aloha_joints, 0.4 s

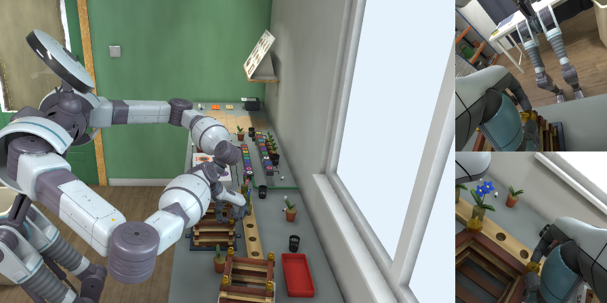R joints 102 44 -86 118 43 -75 70, 699 -70 117, 0 0 -100, 99 14 0, 8, tips 24 38 133, 26 76 135, 9 56 79. L joints 106 37 -89 102 117 -89 -94, 566 59 116, 0 0 -100, 93 36 0, 8, tips 25 -38 133, 27 -77 135, 9 -56 78. Torso joints 442. Base. Camera 602 -1278 976, 5 91 -42, 100 -4 3
[1.848, 0.638, -1.546, 1.783, 2.051, -1.562, -1.649, 0.06, 0.025, -0.038, 0.133, 0.027, -0.077, 0.135, 0.009, -0.056, 0.078, 1.776, 0.774, -1.495, 2.060, 0.751, -1.310, 1.227, 0.06, 0.024, 0.038, 0.133, 0.026, 0.076, 0.135, 0.009, 0.056, 0.079, 0.442, 0.000, 0.000, 0.000]

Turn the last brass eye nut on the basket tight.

[1.827, 0.761, -1.524, 1.879, 2.001, -1.277, -1.239, 0.07, 0.025, -0.037, 0.133, 0.026, -0.078, 0.135, 0.009, -0.056, 0.079, 1.816, 0.838, -1.526, 1.995, 1.004, -0.984, 0.663, 0.08, 0.024, 0.037, 0.133, 0.026, 0.077, 0.135, 0.009, 0.056, 0.079, 0.442, 0.000, 0.000, 0.000]
